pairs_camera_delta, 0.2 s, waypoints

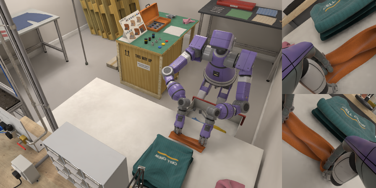R 283 275 1564, 2 75 66, -37 62 -69, 0, tips 16 41 122, 21 56 125, 4 57 124, -12 53 121. L 426 321 1496, 2 75 67, 45 -60 66, 28, tips 15 -26 124, 21 -67 125, 4 -69 125, -13 -68 122. Base. Camera 2067, -2 -75 -67

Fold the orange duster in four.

R: position x=+1 y=+4 z=+4 rotation rx=+0.6 ry=+0.0 rz=+0.0 grip=+1 thumb thumb_x=+0 thumb_y=+10 thumb_z=-4 index index_x=-1 index_y=-9 index_z=-3 middle middle_x=+0 middle_y=-2 middle_z=-1 ring ring_x=+0 ring_y=+0 ring_z=+0 | L: position x=-1 y=+8 z=+4 grip=-5 thumb thumb_x=+0 thumb_y=-4 thumb_z=-1 index index_x=+0 index_y=+2 index_z=-1 middle middle_x=+0 middle_y=+2 middle_z=+0 ring ring_x=+0 ring_y=+1 ring_z=+0 | base forward=+0 left=+0 turn_left=+0.0
